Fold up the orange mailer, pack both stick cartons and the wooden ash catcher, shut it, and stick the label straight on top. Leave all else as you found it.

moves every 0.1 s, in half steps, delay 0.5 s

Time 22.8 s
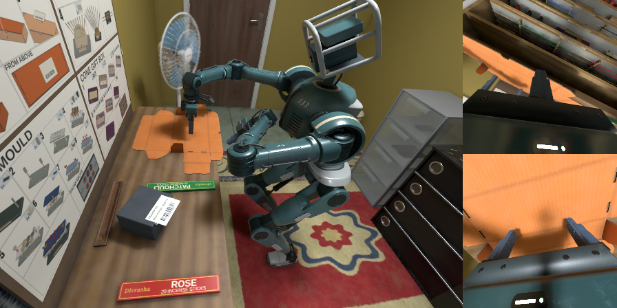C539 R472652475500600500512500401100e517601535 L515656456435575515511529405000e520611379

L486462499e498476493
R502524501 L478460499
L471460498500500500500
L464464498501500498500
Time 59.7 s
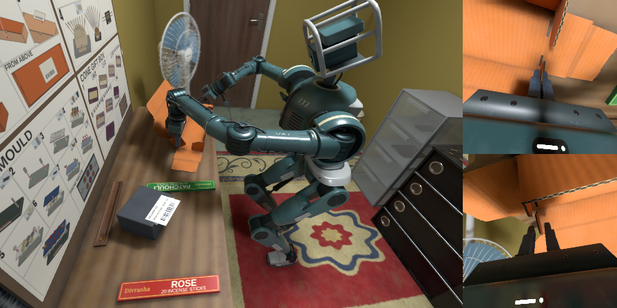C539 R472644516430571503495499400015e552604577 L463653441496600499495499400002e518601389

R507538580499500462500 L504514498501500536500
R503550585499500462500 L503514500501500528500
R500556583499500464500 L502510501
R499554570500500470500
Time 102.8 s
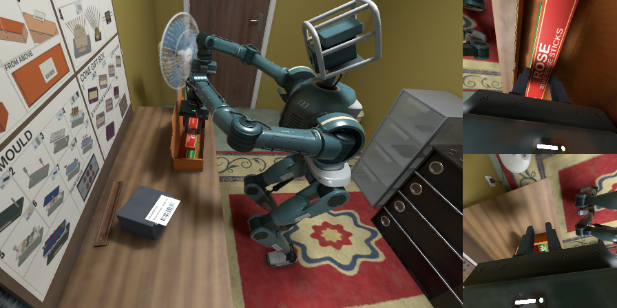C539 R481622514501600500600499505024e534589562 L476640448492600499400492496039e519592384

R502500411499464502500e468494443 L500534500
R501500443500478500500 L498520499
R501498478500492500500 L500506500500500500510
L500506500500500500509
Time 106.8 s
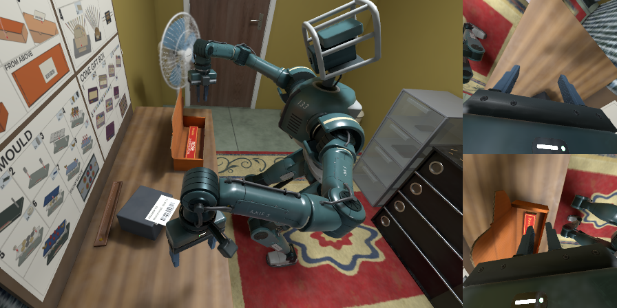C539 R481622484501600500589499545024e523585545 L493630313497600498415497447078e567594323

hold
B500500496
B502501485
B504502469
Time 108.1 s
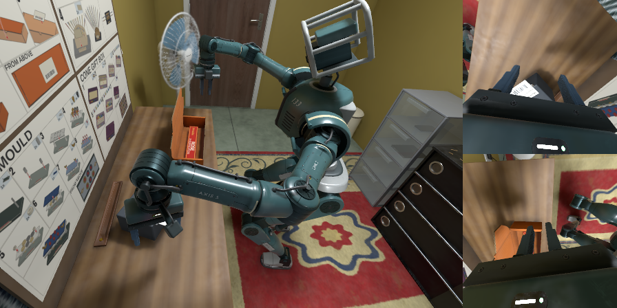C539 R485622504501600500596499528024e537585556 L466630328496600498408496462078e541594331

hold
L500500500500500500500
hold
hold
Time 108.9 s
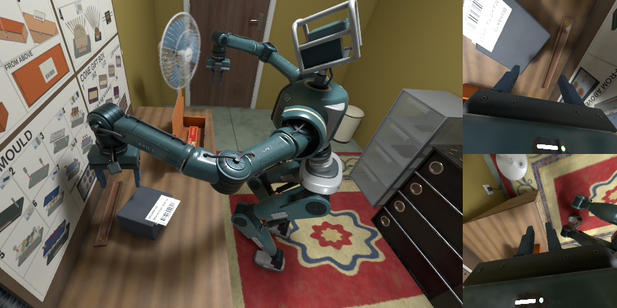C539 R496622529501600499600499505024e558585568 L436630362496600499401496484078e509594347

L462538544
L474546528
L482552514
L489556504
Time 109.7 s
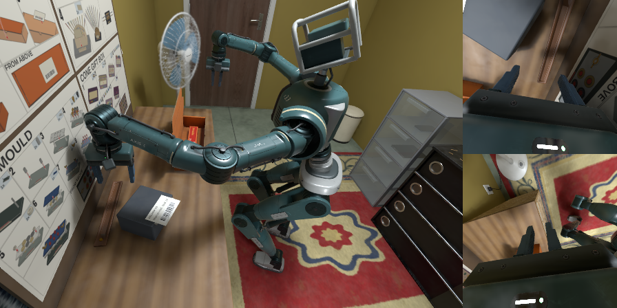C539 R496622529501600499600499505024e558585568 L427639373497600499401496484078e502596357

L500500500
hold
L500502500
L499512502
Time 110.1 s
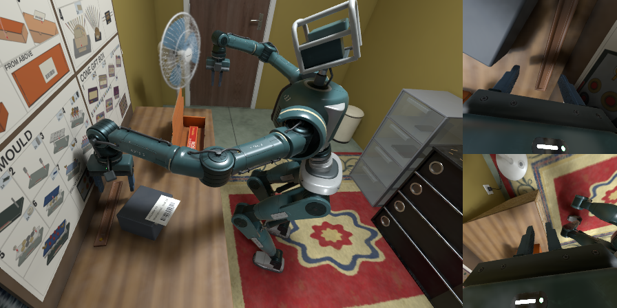C539 R496622529501600499600499505024e558585568 L426649373496600499401496484078e501600357

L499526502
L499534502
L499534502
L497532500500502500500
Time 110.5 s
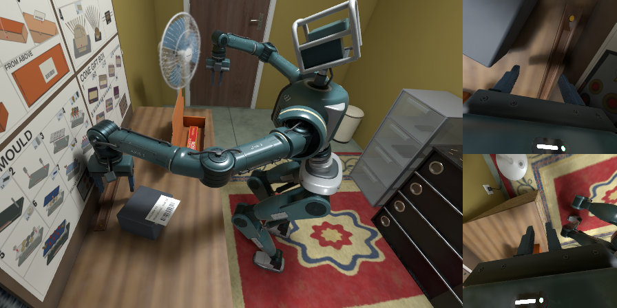C539 R496622529501600499600499505024e558585568 L426649373496600499401496484078e501600357

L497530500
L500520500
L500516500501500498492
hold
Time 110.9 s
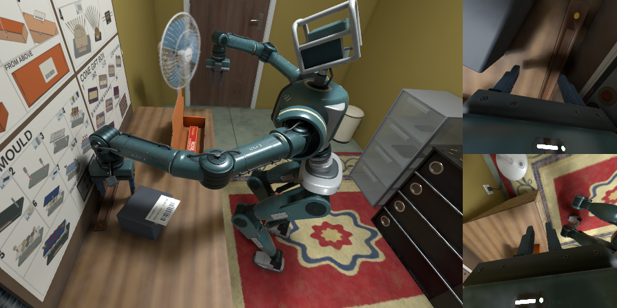C539 R496622529501600499600499505024e558585568 L426654374496600499401496484078e501602357

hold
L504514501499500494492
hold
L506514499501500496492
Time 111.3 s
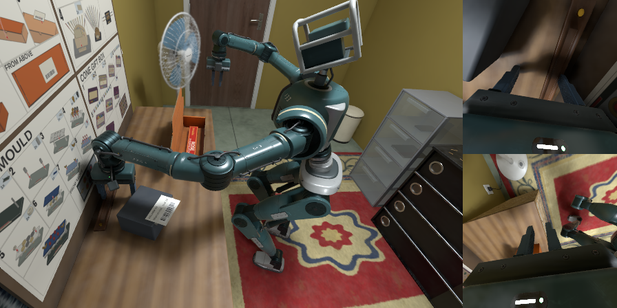C539 R496621529500600499600500505024e558585568 L425658374495600499401495484078e501603357

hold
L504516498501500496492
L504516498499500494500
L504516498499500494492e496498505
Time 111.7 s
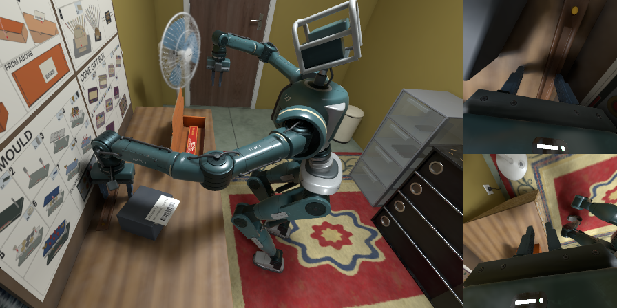C539 R496622529501600499600500505024e558585568 L425658374494600499401494484062e501604357

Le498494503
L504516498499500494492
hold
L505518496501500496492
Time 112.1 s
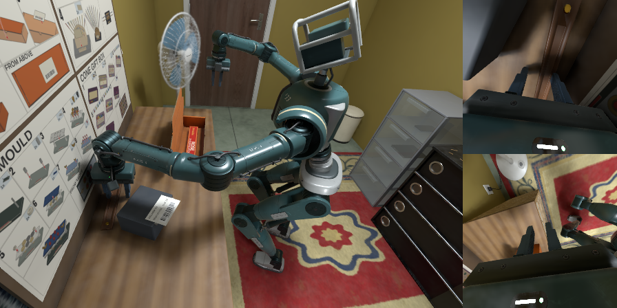C539 R496622529501600499600500505024e558585568 L425658374494600500401494484047e501604357

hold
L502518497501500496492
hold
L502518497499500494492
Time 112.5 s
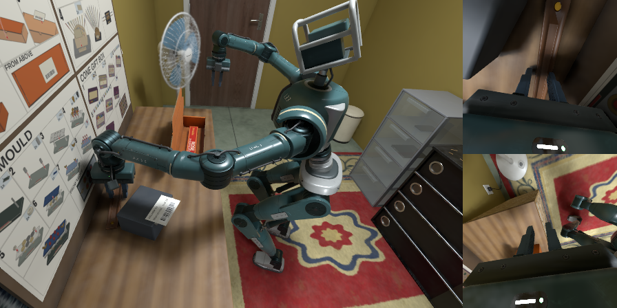C539 R496622529501600499600500505024e558585568 L425657374494600499401494484031e501602357

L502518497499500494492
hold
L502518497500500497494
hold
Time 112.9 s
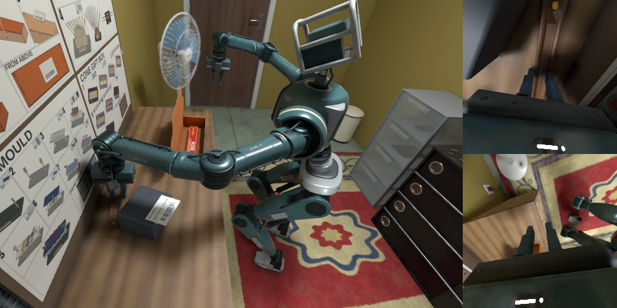C539 R496621529500600499600500505024e558585568 L425657374494600500401494484020e501602357

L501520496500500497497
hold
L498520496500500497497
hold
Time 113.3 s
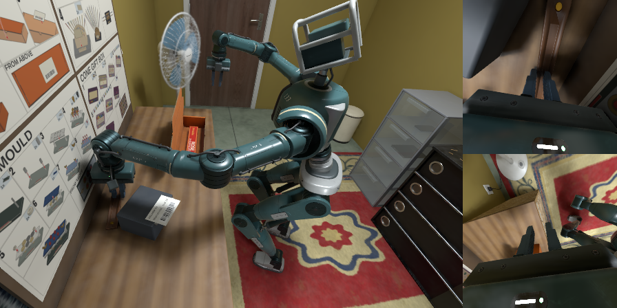C539 R496621529500600499600500505024e558585567 L425657374496600500401495484015e501602358

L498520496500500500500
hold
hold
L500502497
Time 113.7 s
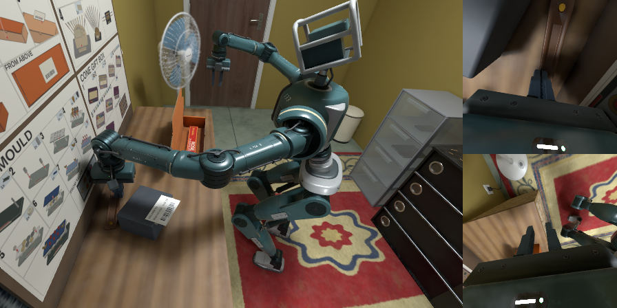C539 R496621529500600499600500505024e558585567 L425657374496600500401496484000e501602358

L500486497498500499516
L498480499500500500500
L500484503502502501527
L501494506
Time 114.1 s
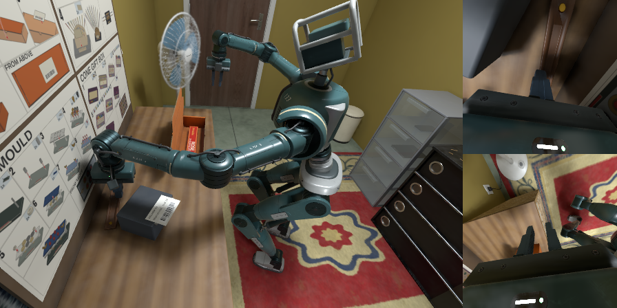C539 R496621529500600499600500505024e558585567 L425657374496600500401496484000e501602358

L501498506500500500525
L501496506
L501496506500502500523
L499498504
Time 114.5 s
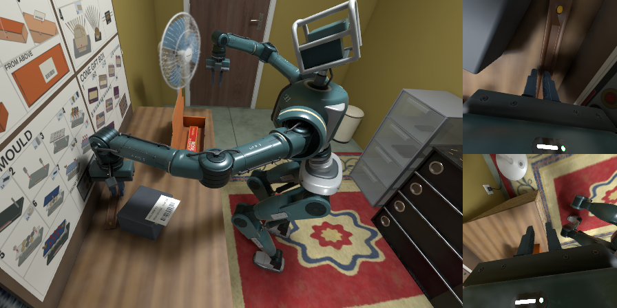C539 R496622529501600499600499505024e558585567 L425654374496600499401496485017e500601358

L498498506500502500522
L501498506
L501496506
hold
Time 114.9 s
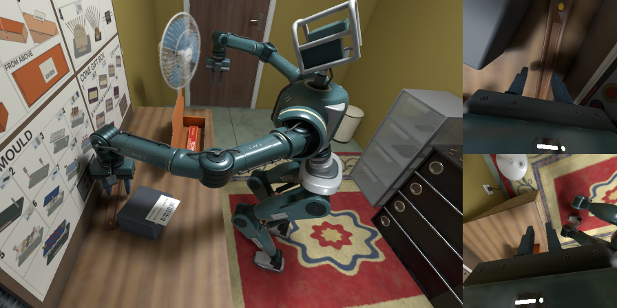C539 R496621529501600499600499505024e558585567 L425654375496600500401496485051e501601358

hold
hold
L500514500
L500526500
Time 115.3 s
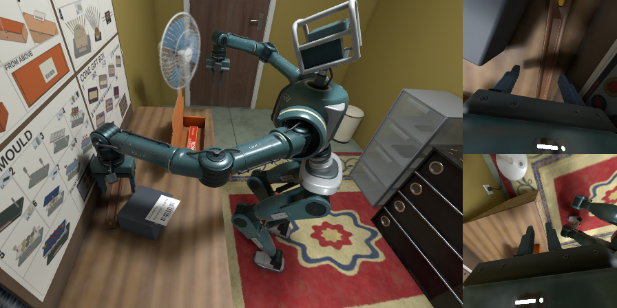C539 R496622529501600499600499505024e558585567 L426653376496600500401496486078e500601358

L500532500
L500528500
L500518500
L500508500
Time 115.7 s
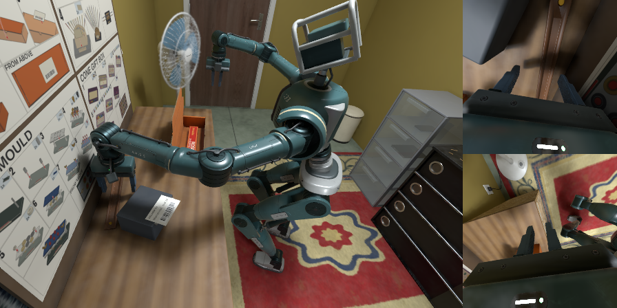C539 R496622529501600499600499505024e558585567 L425653377496600500401496486078e500601358

L500508500500500500492
hold
hold
L496508499499500502492
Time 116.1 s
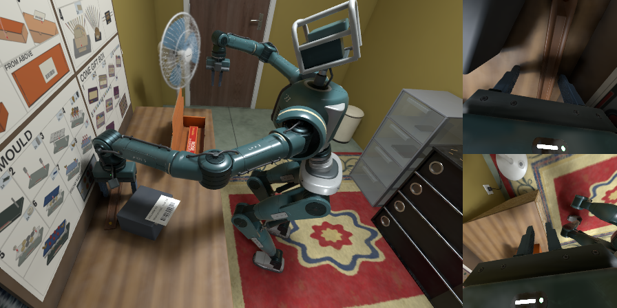C539 R496622529501600499600499505024e558585567 L425658377496600500401496486077e500603358

hold
L494506498500500503492
hold
L494506498499500504492
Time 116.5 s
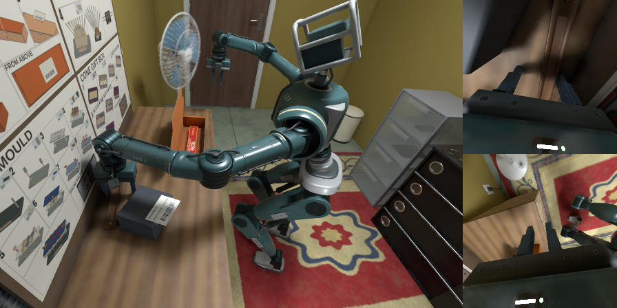C539 R496622529501600499600499505024e558585567 L426659377497600500401497486070e500603358

hold
L496506499500500503492
hold
L496506499500500503492
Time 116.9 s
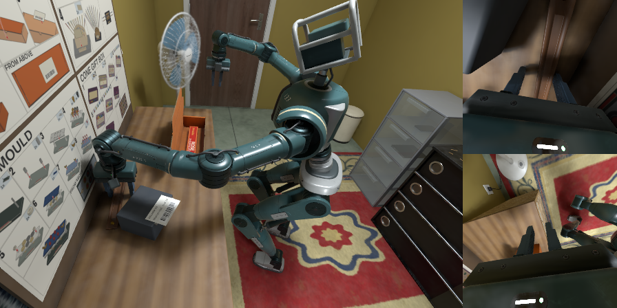C539 R496622529501600499600499505024e558585568 L426659377498600500401498486056e500603359

hold
L494506498499502502492
hold
L496506499
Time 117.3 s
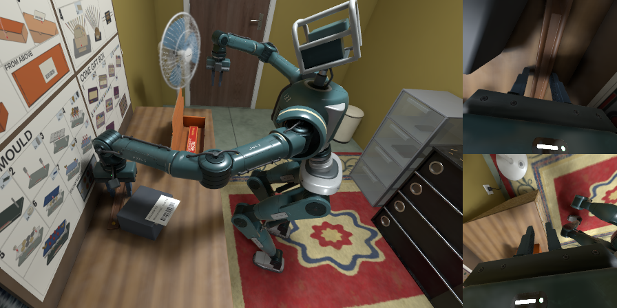C539 R496622529501600499600499505024e558585567 L426659377498600500401498486042e500603358

hold
L497506500500500503492
hold
hold
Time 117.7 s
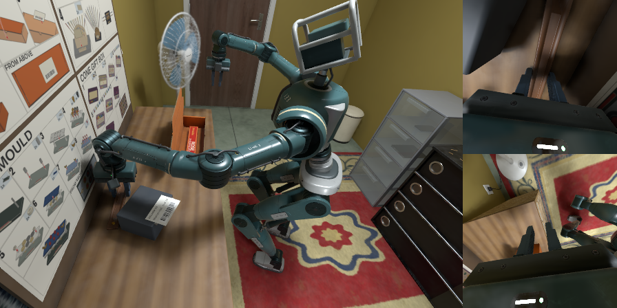C539 R496622529501600499600499505024e558585567 L426659377498600500401498487032e500603359

L498470499
L498432499
L500402500
L504396501
L520404497e509462492
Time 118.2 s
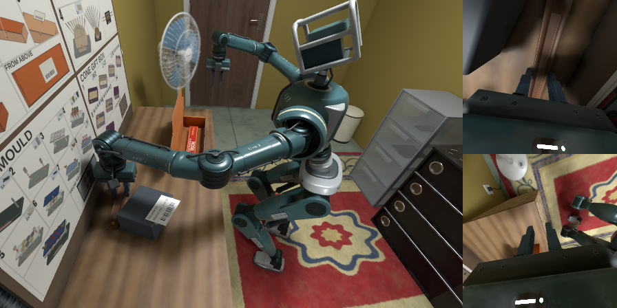C539 R496622529501600499600499505024e558585567 L426659377497600500401497487031e500603358

L543420493e527470468
L571458486499502502500
L593490483499504502500
L603506480500504500500
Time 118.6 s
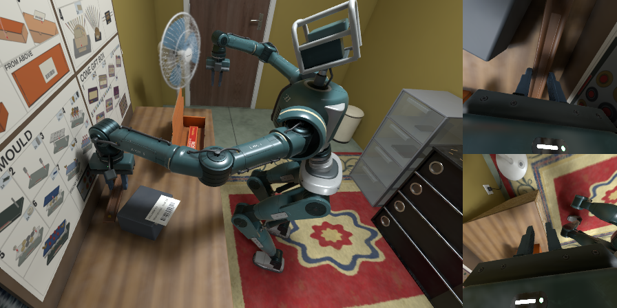C539 R496622529501600499600499505024e558585567 L426647376496600500401496487031e500599358

L606506480502504501500
L607506481502506501500
L607508481
L606508483500504500500
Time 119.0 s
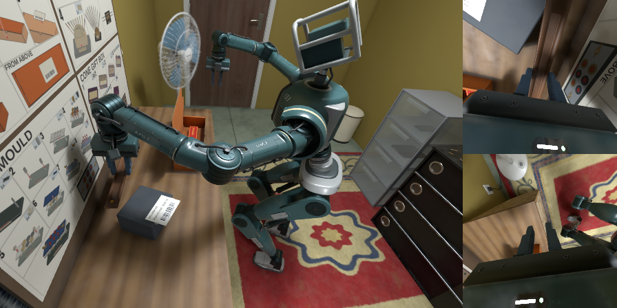C539 R496622529501600499600499505024e558585568 L434631375495600499401495487031e505594352

L606508490500504500500
L595508517500506500500
L578510549
L545512580
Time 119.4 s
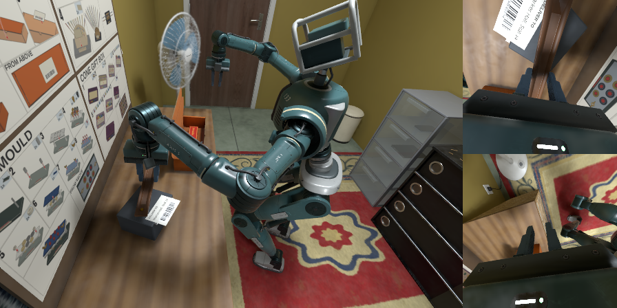C539 R496622529501600499600499505024e558585568 L456632370493600499401493491031e523598336

L512510600
L490508608
L486508610
L486508607e419486547
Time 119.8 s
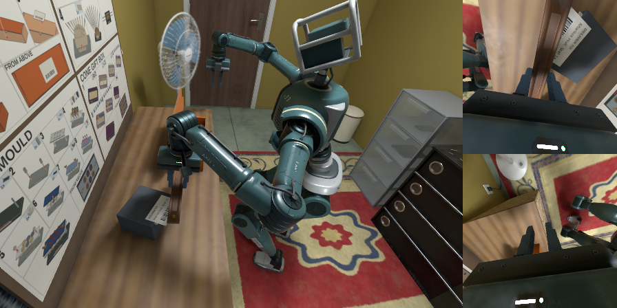C539 R496621529501600499600499505024e558585568 L477633369492600499401492494031e540601328

L486508607502502501500e419480554
L486506607
L486508607
L486508607
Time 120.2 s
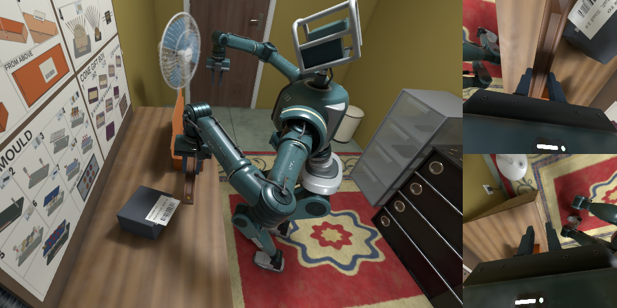C539 R496622529501600499600499505024e558585568 L482635388492600499400492494031e531600331

L486506607
L487506606
L487506606e446490587
L487508606e454486590
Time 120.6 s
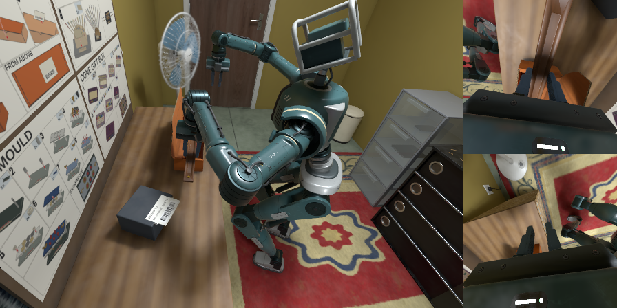C539 R496622529501600499600499505024e558585568 L480637410492600499400492495031e514596343

L486506597
L491504564
hold
hold
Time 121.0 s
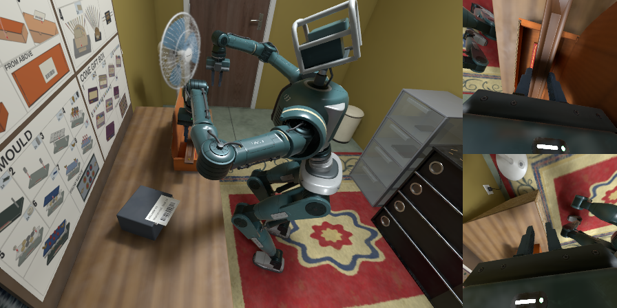C539 R496622529501600500600499505024e558585568 L477638433492600499400492495031e499594361

hold
hold
L500500500
L500512500
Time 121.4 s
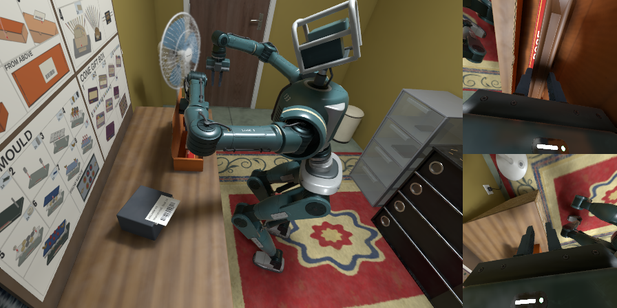C539 R496622529501600499600499505024e558585568 L475640452492600499400492495031e491592379

L500534500
L498548499
L498546499
L500540500
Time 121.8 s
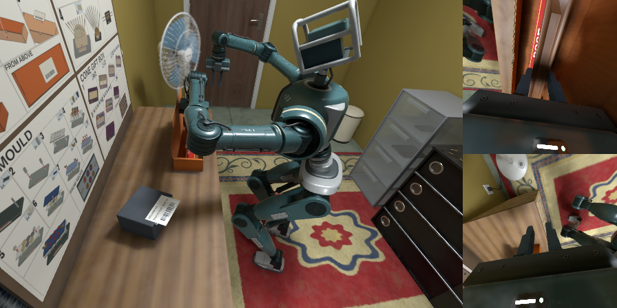C539 R496622529501600499600499505024e558585568 L475640452492600499400492495031e491593378

L500532500
L500522500
L498510499
L498506499500500500510
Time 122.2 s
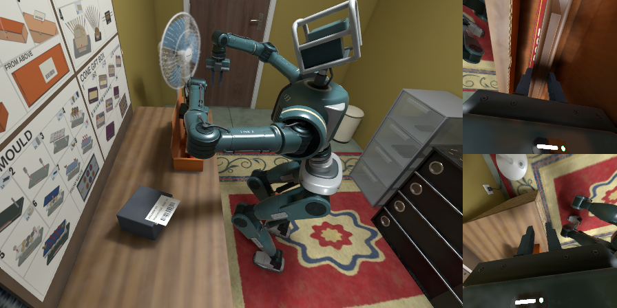C539 R496622529501600499600499505024e558585568 L475647452492600499400492495031e491595378

L498506499500500500509
hold
hold
L503484500
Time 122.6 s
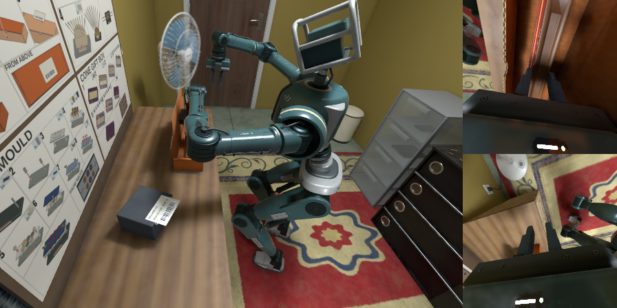C539 R496621529501600499600499505024e558585568 L475652452492600499400492495031e491598378

L503440500
L505408486500506500495
L512406461500516497500e516458469
L519424436499528494494
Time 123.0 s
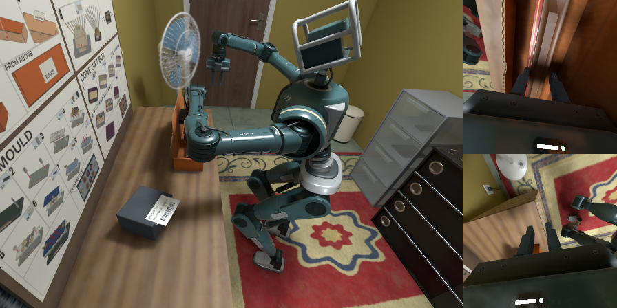C539 R496622529501600499600499505024e558585568 L475652452492600500400492495040e491598378

L523436420499538492500
L525444411499542492493
L528448408499542492500
L522460429498532493500
